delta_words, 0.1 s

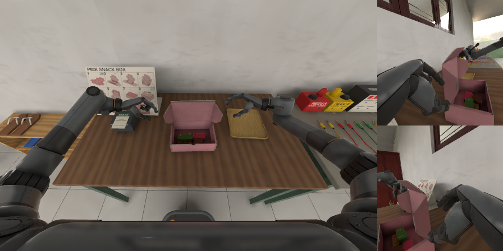R 217 455 469, -78 60 -17, -49 -43 76, 59, tips 17 9 124, 27 84 125, 6 85 125, -16 85 121. L -183 460 438, 68 71 -18, -64 46 -62, 21, tips 17 -20 124, 26 -72 125, 6 -44 75, -13 -40 67. Base. Head 0 52. Camera 1426, 0 78 62, 100 0 0

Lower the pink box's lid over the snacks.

R right 0 open 1t499500500i500500500m500500500r500500500 L right 4 up 4 away 20 tipnear 7 ccw 5 tipright 3 open 1t500500500i500500500m500500500r500500499 B500500500
